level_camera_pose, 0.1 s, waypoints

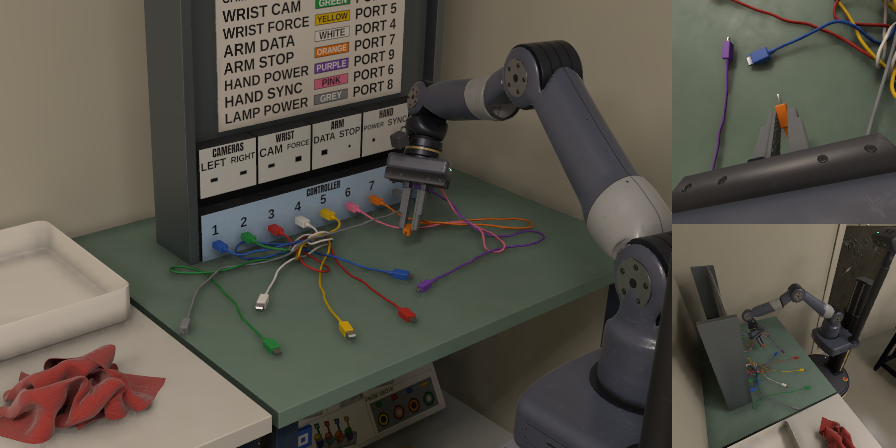R 148 739 1677, -16 88 -44, -94 0 34, 12. Base. Camera 795, 1 40 91, 100 -2 0
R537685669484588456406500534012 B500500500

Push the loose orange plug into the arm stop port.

R534680673470589464423500564000
